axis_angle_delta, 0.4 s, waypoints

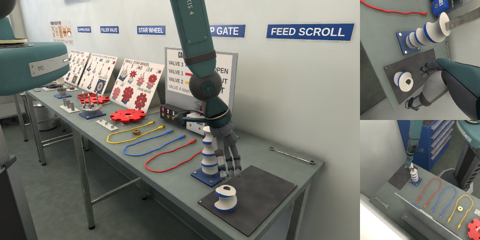R 565 -30 926, 8 -54 -84, 56 71 -41, 77, tips 15 1 124, 24 93 126, 6 93 126. Camera 390 -533 1268, 9 93 -36, 100 -9 1

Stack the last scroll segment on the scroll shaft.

position: 0.0 0.0 0.8; rotation: 0.10 0.91 -0.40 22.4; thumb: 0.0 0.0 0.0; index: 0.0 0.0 0.0; middle: 0.0 0.0 0.0
